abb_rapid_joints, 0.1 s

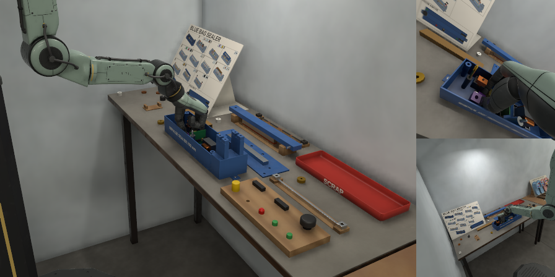R joints 0 -7 86 -2 -45 10, 511 21 25, -4 8 -100, 99 -14 -5, 0, tips 19 42 148, 22 69 150, 8 53 81, -14 50 73. Torso joints 836. Base. Camera -225 -1154 671, 51 74 -43, 83 -56 2
MoveAbsJ [-0.1,-6.8,85.7,-1.8,-44.7,10.3], vmax, fine, tool0;
g_MoveTo 0.0;
Set_thumb [18.8,42.3,147.7];
Set_index [21.7,69.4,149.5];
Set_middle [8.2,52.8,81.4];
Set_ring [-13.5,50.1,72.6];
Set_torso [835.6];
Set_base [0.0,0.0,0.0];

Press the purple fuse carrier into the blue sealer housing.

MoveAbsJ [0.0,-6.8,86.1,-1.7,-45.1,10.2], vmax, fine, tool0;
Set_thumb [19.7,46.1,146.8];
Set_index [21.8,65.6,148.5];
Set_middle [8.2,52.7,81.7];
Set_ring [-13.5,50.1,72.9];
